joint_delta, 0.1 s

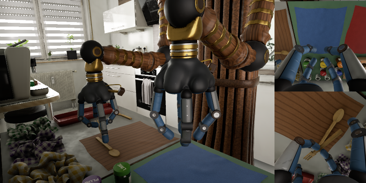R joints -43 17 47 91 -12 -102 22, 639 -173 819, 0 0 -100, 89 -45 0, 8, tips 0 -14 162, 122 0 174, 0 13 162, -130 0 170. L joints -5 16 -1 98 0 -113 -49, 645 193 898, 0 0 -100, -57 82 0, 44, tips 0 32 179, 31 0 179, 0 -32 179, -32 0 179. Torso joints 499. Base. Camera 1019 409 1100, -70 -68 -22, -69 72 -5

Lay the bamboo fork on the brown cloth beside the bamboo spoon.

R497499481493506504456492t500502498i500500500m500496497r498500498 L500500500500500500500499t500500500i500500500m500500500r500500500
